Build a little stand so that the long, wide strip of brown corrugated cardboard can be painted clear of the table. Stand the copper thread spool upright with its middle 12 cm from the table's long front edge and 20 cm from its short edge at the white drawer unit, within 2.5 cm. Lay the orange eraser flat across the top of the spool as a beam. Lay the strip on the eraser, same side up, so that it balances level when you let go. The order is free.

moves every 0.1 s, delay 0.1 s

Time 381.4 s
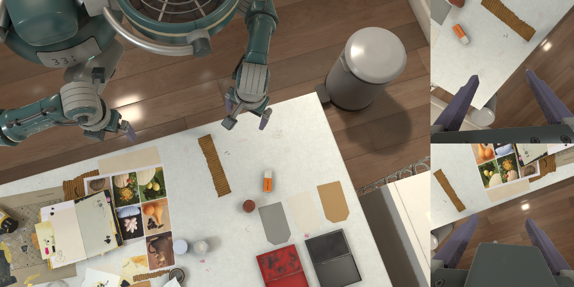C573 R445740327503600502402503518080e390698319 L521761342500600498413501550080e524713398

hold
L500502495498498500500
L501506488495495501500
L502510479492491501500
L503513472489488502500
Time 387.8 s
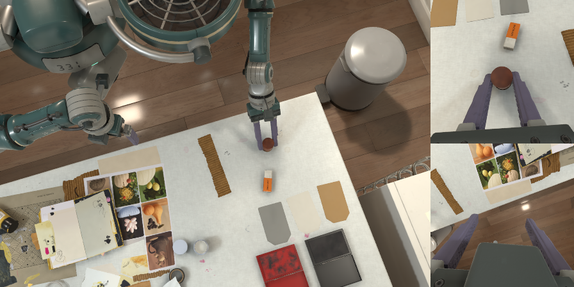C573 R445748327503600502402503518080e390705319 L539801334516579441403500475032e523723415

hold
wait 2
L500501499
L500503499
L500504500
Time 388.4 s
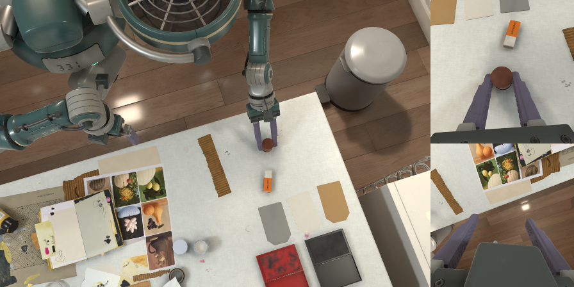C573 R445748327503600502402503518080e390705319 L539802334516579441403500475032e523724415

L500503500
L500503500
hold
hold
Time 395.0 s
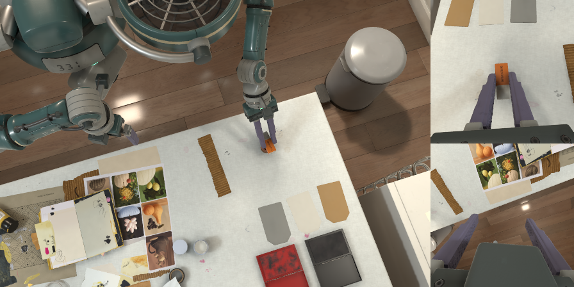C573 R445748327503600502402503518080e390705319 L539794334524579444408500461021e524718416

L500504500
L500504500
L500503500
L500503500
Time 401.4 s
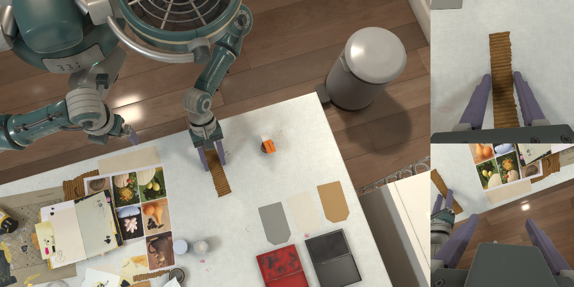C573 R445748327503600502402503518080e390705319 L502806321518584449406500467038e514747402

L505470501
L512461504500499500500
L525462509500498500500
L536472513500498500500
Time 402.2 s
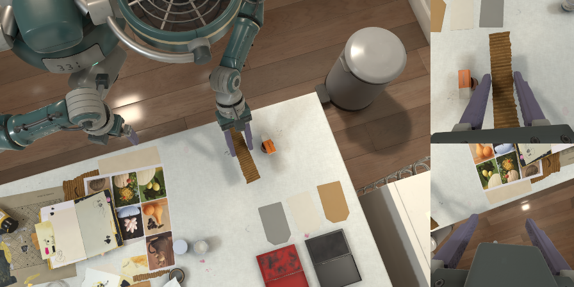C573 R445748327503600502402503518080e390705319 L522787328520584449407500464038e523727410

L542506515
L533508512500498500500
L520510507
L509512504
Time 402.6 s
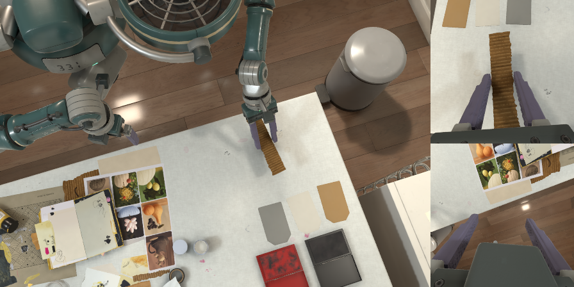C573 R445748327503600502402503518080e390705319 L538789333521584450408500461038e524718415

L502509501
L500505500
hold
hold
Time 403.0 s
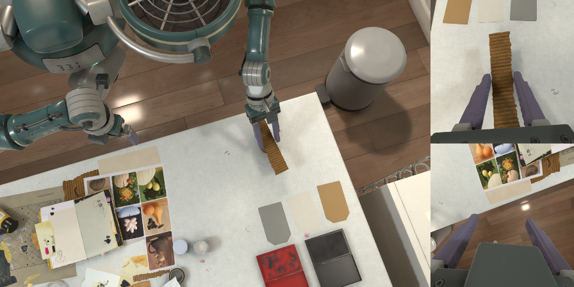C573 R445748327503600502402503518080e390705319 L539792334521584450408500461038e524719415

hold
L500500500
L500502500
L500504500
L500504500
L501503500
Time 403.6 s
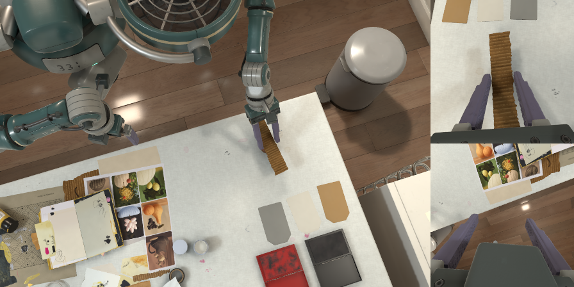C573 R445748327503600502402503518080e390705319 L539793334521584450408500461038e524720414

L501502500
L500502500
hold
hold
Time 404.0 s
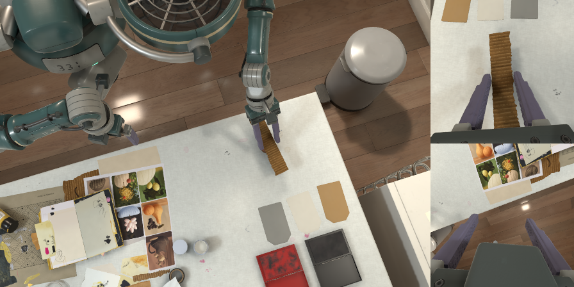C573 R445748327503600502402503518080e390705319 L539794334521584450408500461038e524721414

hold
L500500500500500500524
hold
hold
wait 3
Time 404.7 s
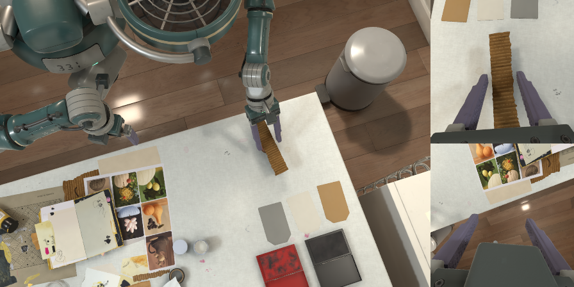C573 R445748327503600502402503518080e390705319 L539794334521584450408500461057e524721414

hold
hold
L500497500
L500490500
L499478502500498501500
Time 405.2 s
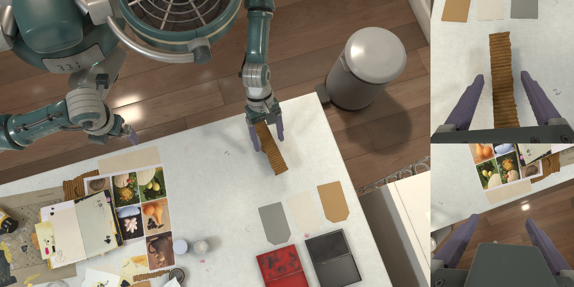C573 R445748327503600502402503518080e390705319 L539793334521584450408500461062e524720415

L499462506502494501500
L498453509503491502500
L497459509503491502500
L497471508503492502500
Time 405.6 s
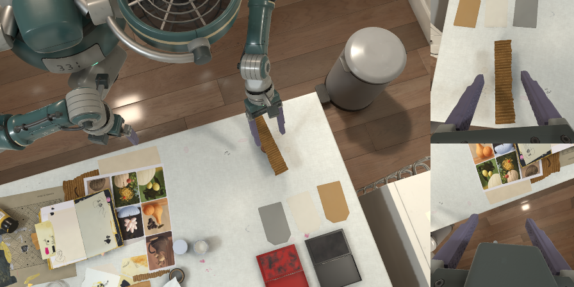C573 R445748327503600502402503518080e390705319 L539781336524585453411500455062e524710416

L498486504
L500495502
hold
hold
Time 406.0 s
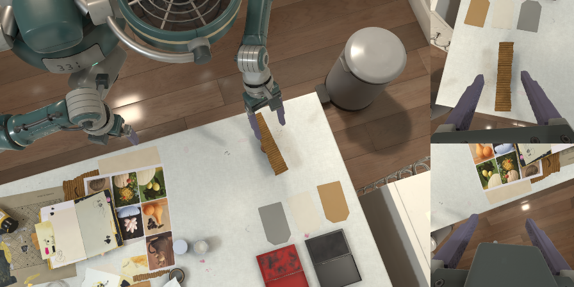C573 R445748327503600502402503518080e390705319 L538773338525587457414500448062e524705417

hold
hold
hold
hold
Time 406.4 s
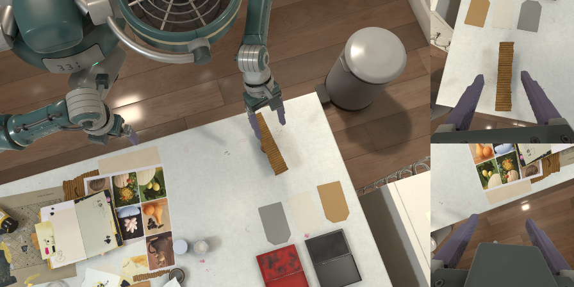C573 R445748327503600502402503518080e390705319 L538773338525587457414500449062e524705417

hold
hold
hold
hold
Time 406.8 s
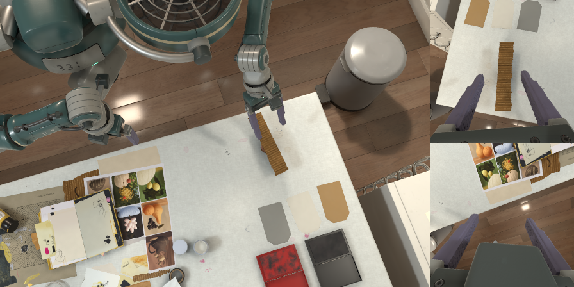C573 R445748327503600502402503518080e390705319 L538773338525587457414500449062e524705417

done
